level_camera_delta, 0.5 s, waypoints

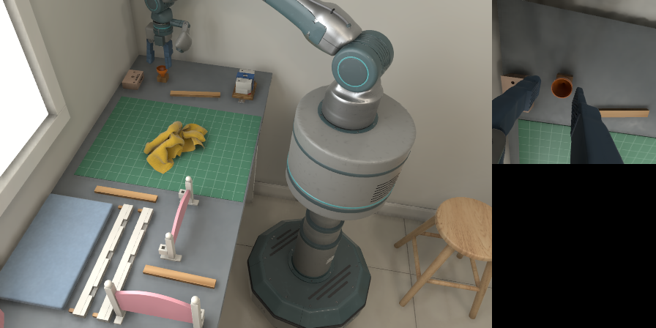R -255 882 1312, 0 100 -1, 96 0 -28, 55. Base. Camera 958, 3 73 68, 100 -5 0

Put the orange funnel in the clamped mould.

R500534500500500500500 B500500500
